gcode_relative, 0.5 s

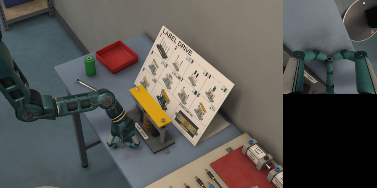R 418 -149 -3, 1 0 -100, -45 89 0, 17, tips 0 -17 136, 14 8 135, -15 9 136. Base. Camera -37 -922 1263, 39 56 -74, 82 -57 1

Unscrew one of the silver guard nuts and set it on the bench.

G91 G1 X0.9 Y-0.9 Z28.6 A-0.3 B0.2 C-2.9 S26.9
M100 (thumb) 0.0 0.7 -0.1
M100 (index) 0.3 -0.1 -0.1
M100 (middle) 0.3 0.1 0.0
